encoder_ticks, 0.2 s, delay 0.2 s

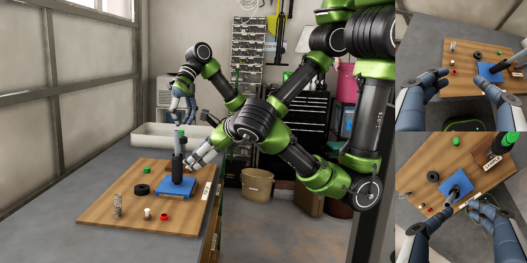R joints -17 32 107 25 -105 154, 584 -18 1062, 0 0 -100, -54 -84 0, 27, tips 0 -23 145, 12 21 146, -12 21 146. L joints 25 -5 133 68 -100 77, 502 232 1019, 70 -22 -68, -12 -97 19, 45, tips 0 32 146, 12 -31 147, -12 -31 147. Torso joints 606. Base. Camera 381 1000 1295, 14 -96 -25, -99 -15 3
1853,2411,3265,2336,859,3796,27,0,-23,145,12,21,146,-12,21,146,2334,1996,3561,2826,905,2920,45,0,32,146,12,-31,147,-12,-31,147,606,0,0,2048

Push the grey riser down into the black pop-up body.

1853,2400,3249,2341,884,3784,28,0,-23,145,12,21,146,-12,22,146,2334,1996,3561,2826,905,2919,46,0,31,146,12,-31,147,-12,-31,147,606,0,0,2048
